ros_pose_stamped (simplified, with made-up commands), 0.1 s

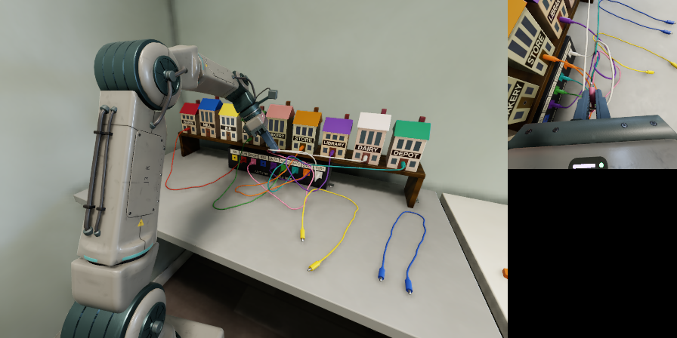R 579 -170 178, 6 -56 -82, -99 -11 1, 10. Base. Camera -112 -253 430, 88 19 -43, 21 -98 1
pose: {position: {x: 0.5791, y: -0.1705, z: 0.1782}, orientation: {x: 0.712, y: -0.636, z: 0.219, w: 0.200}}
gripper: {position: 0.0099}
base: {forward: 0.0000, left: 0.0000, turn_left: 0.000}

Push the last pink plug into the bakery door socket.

pose: {position: {x: 0.5938, y: -0.1609, z: 0.1771}, orientation: {x: 0.761, y: -0.575, z: 0.239, w: 0.180}}
gripper: {position: 0.0002}
